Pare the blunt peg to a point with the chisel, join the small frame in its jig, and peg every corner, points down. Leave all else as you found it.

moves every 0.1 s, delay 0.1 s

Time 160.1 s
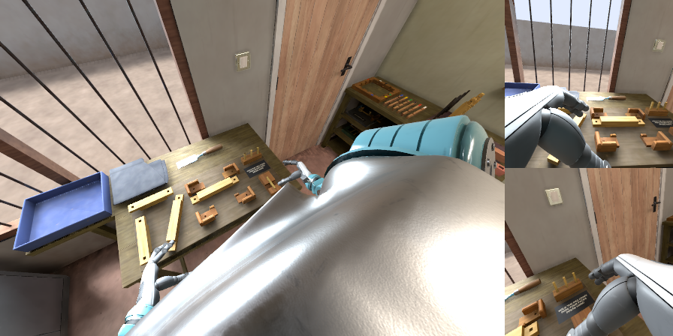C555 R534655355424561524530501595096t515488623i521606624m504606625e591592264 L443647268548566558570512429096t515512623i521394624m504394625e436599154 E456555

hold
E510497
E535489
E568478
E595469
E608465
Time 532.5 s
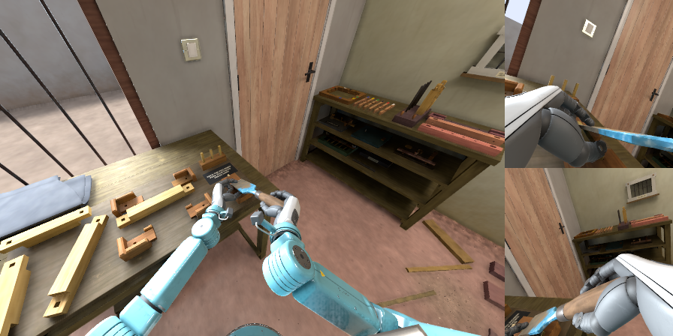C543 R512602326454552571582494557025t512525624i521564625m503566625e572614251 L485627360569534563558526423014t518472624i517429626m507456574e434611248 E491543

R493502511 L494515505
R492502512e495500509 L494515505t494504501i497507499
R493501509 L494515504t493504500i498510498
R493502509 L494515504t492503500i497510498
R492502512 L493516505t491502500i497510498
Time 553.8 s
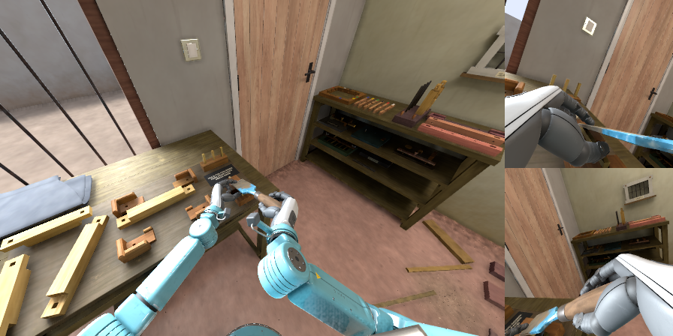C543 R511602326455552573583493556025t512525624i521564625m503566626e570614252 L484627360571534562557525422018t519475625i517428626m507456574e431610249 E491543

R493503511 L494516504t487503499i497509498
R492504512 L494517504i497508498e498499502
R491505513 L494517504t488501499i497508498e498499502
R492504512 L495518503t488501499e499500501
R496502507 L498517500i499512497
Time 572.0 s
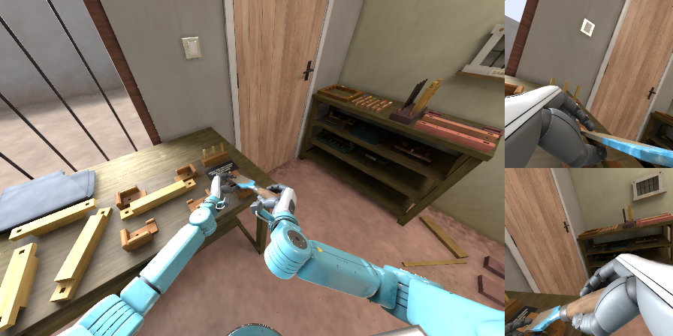C543 R511602332450552569579494561024t512523624i521561624m504565624e580606268 L483625367570535562556526421015t513477625i515437624m507456574e433607255 E491543

R504498495499501499500 L501499493i499496501
R503497495 L500500492501500501500t495501500i500495501e496502494
R501497497498500499500 L495500490501500501500t497502500e490502493
R500496500498500498500 L490500489t499502500
R499495501498501498500 L487498489501500501500t504501500
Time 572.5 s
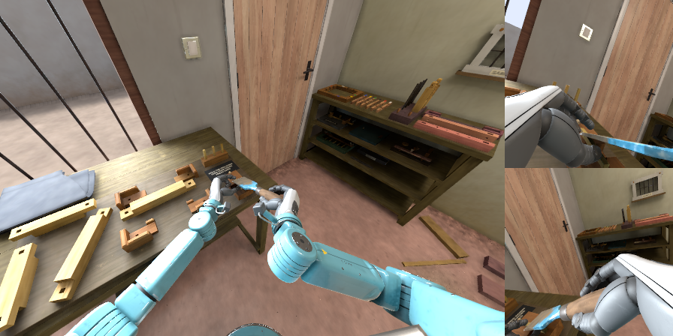C543 R512601330451554568579494561024t513524624i521562624m504565625e581606268 L482625363569536563556529423015t507474624i515433625m507456574e430608252 E491543

R498495502498501498500t502522494i500491497 L487498489t508500500
R498495502498500498500 L487499488
R498495502 L487498489
R499497501499500499500 L491499493501500501500
Re500498504
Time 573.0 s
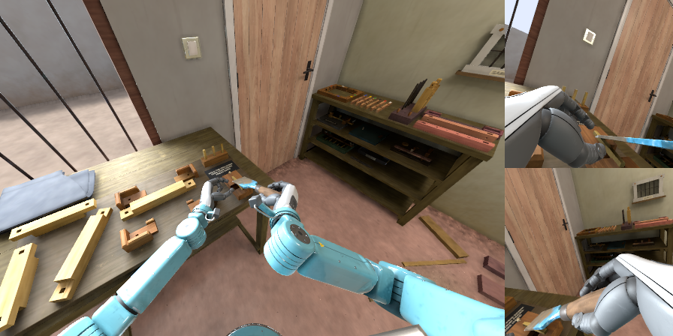C543 R511598331453558567579494561024t513524624i522561624m504565625e577606270 L476623358569536563556530423015t514474624i515432625m507456574e423609246 E491543

hold
Rt501522494
hold
R500500500 L500499499500501500500t501506500i500494500
L502497497501502501500t501508500i500491500
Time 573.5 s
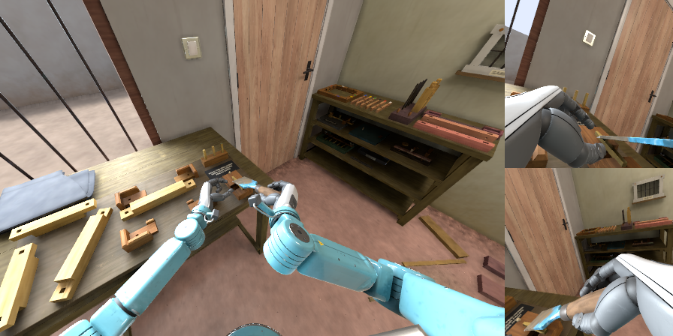C543 R511598331453558566579494561024t512524624i522561624m504565625e577605271 L475623358568536564555531423015t515475624i515432625m507456574e422609245 E491543

L503494494504504503500i500493500
L506491490506507505500t500504500
L507488486508510507500
L509485483510512508500
L510483482511513509500
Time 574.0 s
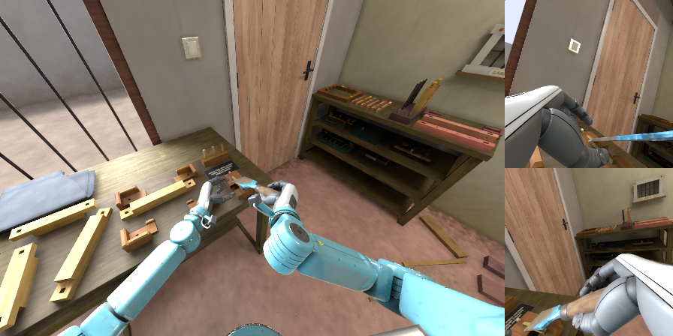C543 R511598331453558566579494561024t512524624i522561624m504565625e577605271 L478619352573536559543543421027t515482624i515424625m507456574e419609243 E491543

L511482482511513509500
L510482482511513509500
L511482482511513509500
L511482482511513509500
L511482482511514509500e496499497
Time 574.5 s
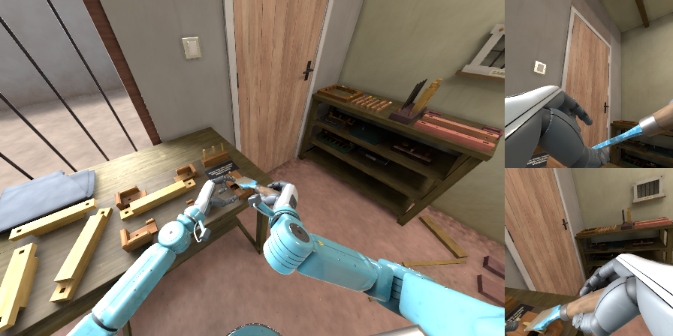C543 R511598331453558566579494561024t512524624i522561624m504565625e577605271 L484610343579538548516564424027t515483624i515424625m507456574e417609239 E491543

L511482482510513509500e495498500
L512483484510512508500e494497503
Rt501522494 L514486488509511507500e496497507
L516490494507509506500e501498510
L517495500504506504500e506499512
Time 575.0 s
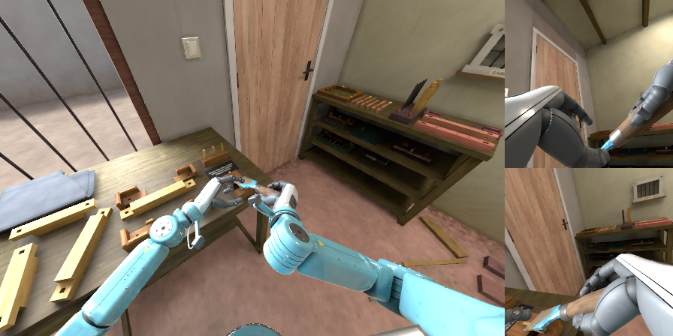C543 R511598331453558566579494561024t512524624i522561624m504565625e577605271 L491602334582543538490576436027t515483624i515424625m507456574e414608239 E491543

L517499505502503502500e511500512
L515501507e512501510
L511502506e510501507
L506502504e506500504
Le502500502
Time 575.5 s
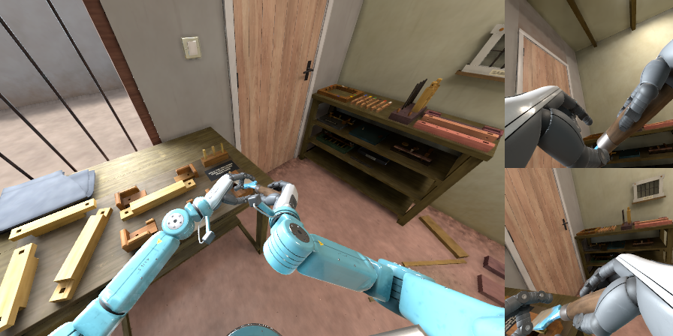C543 R511598331453558566579494561024t511524624i522561624m504565625e577605271 L498601337582544536485578439027t515483624i515424625m507456574e418608245 E491543

hold
L500500500
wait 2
L502501501
L506503502500501500500
L510505503
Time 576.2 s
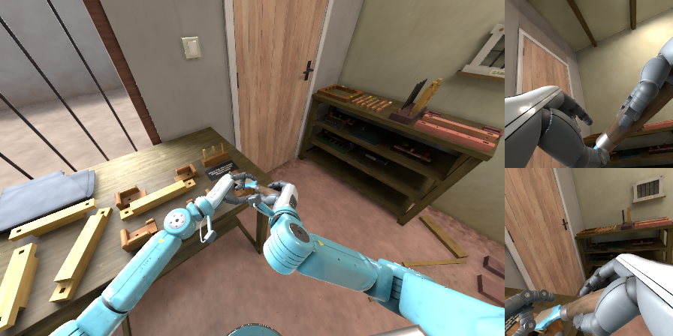C543 R511598331453558566579494561024t511524624i522561624m504565625e577605271 L499602337582544536485578439027t515483624i515424625m507456574e419608245 E491543

L512506504500501501500
L511506504
L509505503
L505503501
L502501500
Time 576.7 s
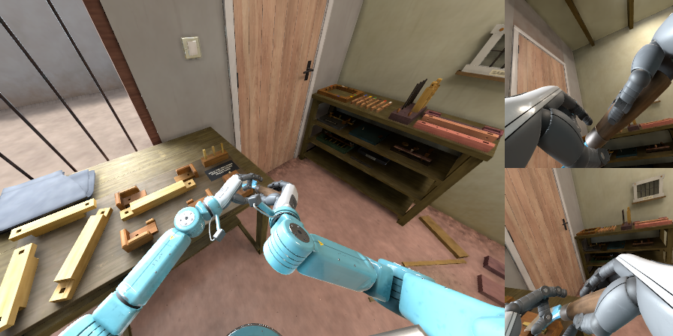C543 R511598331453558566579494561024t511524624i522561624m504565625e577605271 L504604339583544535484578439027t515483624i515424625m507456574e424609247 E491543

L500501500
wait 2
L500499500t500494500i500505500
L499498501
hold
Lt500496500i500504500
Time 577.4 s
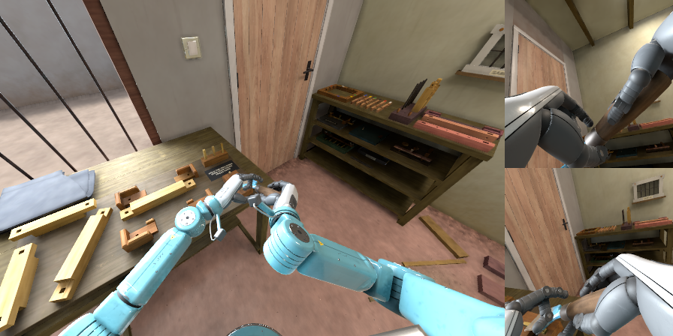C543 R511598331453558566579494561024t511524624i522561624m504565625e577605271 L504604339583545535484578439021t515478624i515428625m507456574e424609248 E491543

Lt500501500i500504500
Li500504500
Li500504500
Li500504500
Li500504500
Li500504500
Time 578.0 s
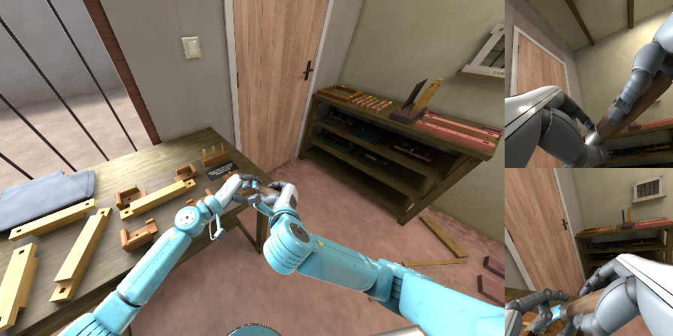C543 R511598331453558566579494561024t511524624i522561624m504565625e577605271 L504604339583545535484578439018t515479624i516434625m507456574e424609248 E491543

Li500504500
Li500505500
Li500505500
Lt500496500i500503499
Lt500490498i501508497m500500498
Lt501484496i502514494m500500497
Lt501483496i503516494m500500497
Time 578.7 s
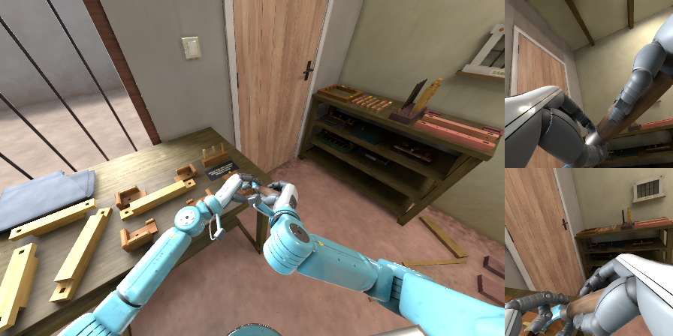C543 R511598331453558567579494561024t511524624i522561624m504565625e577605271 L504604339583545535484578439014t515477624i516440625m507456574e424609248 E491543

Lt501483496i503517494m500500497
Lm500500497
Lm500500497
Lm500500497
hold
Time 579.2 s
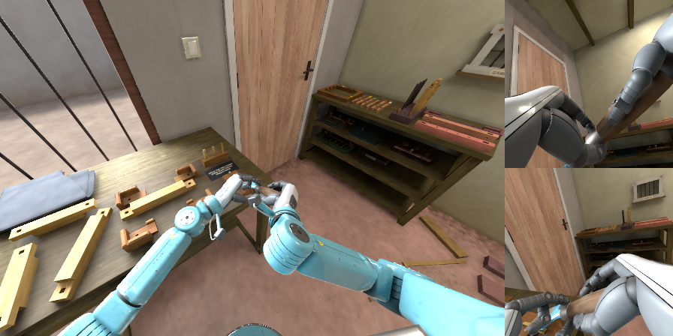C543 R511598331453558567579494561024t511524624i522561624m504565625e577605271 L504604339583545535484578439013t515476624i516441625m507456569e424609248 E491543

Lm500500497
hold
Lm500500497
hold
R500500500t501516496i499493498m501493498
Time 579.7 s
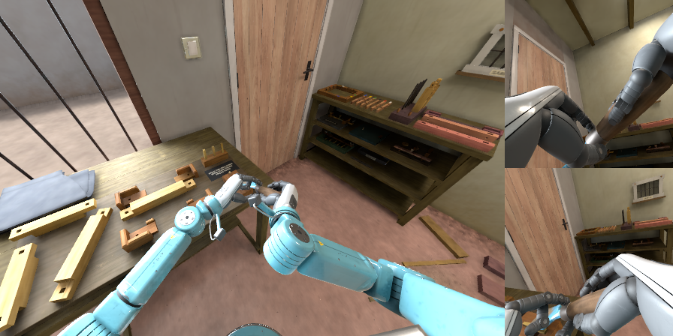C543 R511598331453558567579494561024t511524624i522561624m504565625e577605271 L504604339583545535484578439013t515476624i516441625m507456565e424609248 E491543

Rt500505499i500498499m500498499 Li503516494m500499498
Rt500499500i500501500m500501500
Rt500499500
Rt500499500i500502500m500502500
Rt500499500i500503500m500503500
Rt501497500i500506501m500506500
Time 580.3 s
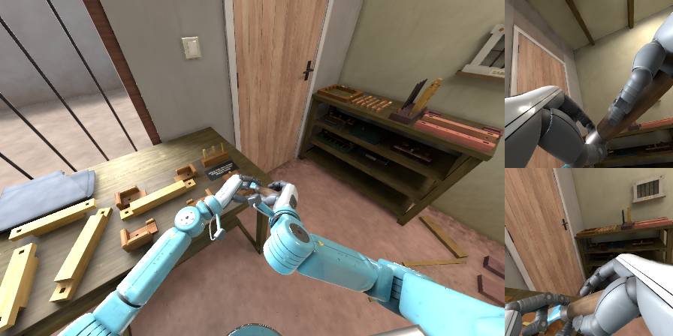C543 R511598331453558567579494561029t511521624i522563624m504567625e577605271 L504604339582545535484578439013t515476624i517441625m507455562e424609248 E491543

Rt503497500i500507501
Rt503499500i500507501
Rt503501500
hold
Lt502483496
Ri500501500
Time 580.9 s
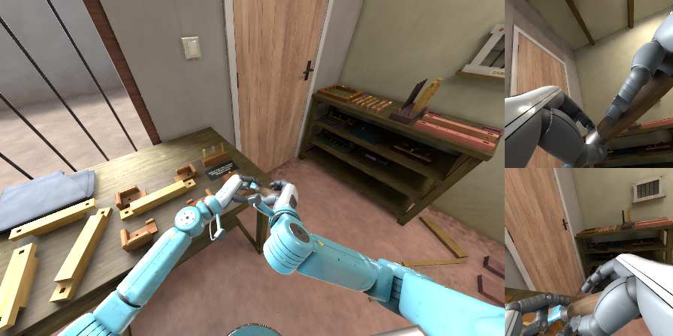C543 R511598331453558566579494561037t515520624i522572625m504573625e577605271 L504604339582545535484578439013t515476624i517441625m507455562e424609248 E491543

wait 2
R502501498502500500500
R503502495504501500500
R504503494505501499500
R503503495504501499500
R502502497
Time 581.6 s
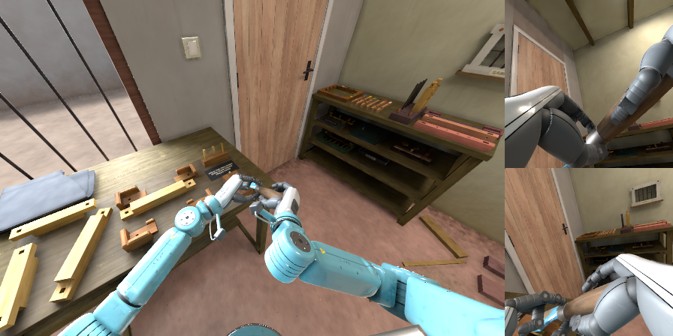C543 R512599329454555570579490560038t515520624i522573625m504573625e579606269 L504604339583545535484578439013t516477624i517441625m507455562e424609248 E491543

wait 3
Lt503482496i502515495
hold
hold
R501499500
hold
R500500500
hold
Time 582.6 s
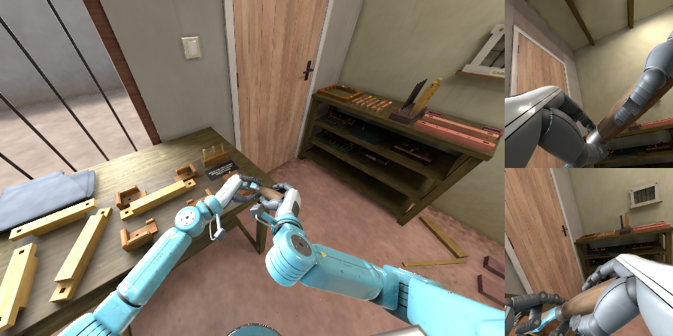C543 R513599329455554570580489560038t515520624i522573625m504573625e580606269 L504604339583545535484578439013t516476624i517441626m507455562e424609248 E491543

Rt500503500i499499500m500498500
R500500501t500505500i499496500m500496500
R499501501
Rt500499500m500496500
Ri500497500m500496500
R500500501i500497501m500496501
Ri500497500m500496500
